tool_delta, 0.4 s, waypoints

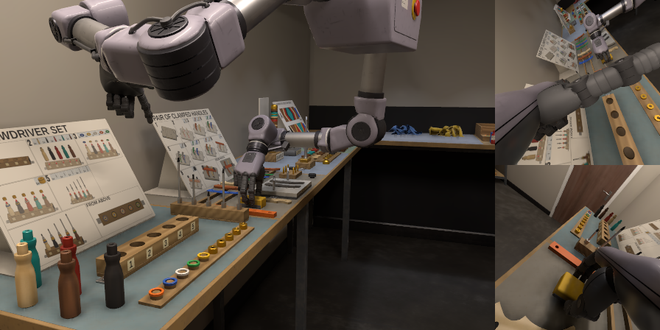R 17 321 1228, 0 100 0, -42 0 -91, 38, tips 15 19 124, 23 72 125, 5 72 126, -11 40 66, -27 38 59. L -247 79 903, -1 99 -17, -4 -17 -98, 75, tips 122 -2 32, 30 -143 97, 5 -41 64, -11 -38 59, -27 -36 55. Base. Camera 1196, 0 18 98, 100 0 0

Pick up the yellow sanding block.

R500500500500500500482t503537488i499483496m500483494r500500497l500500498 L500500500500500500499t500501500i500500500m500500500r500501500l500501501 B500500500
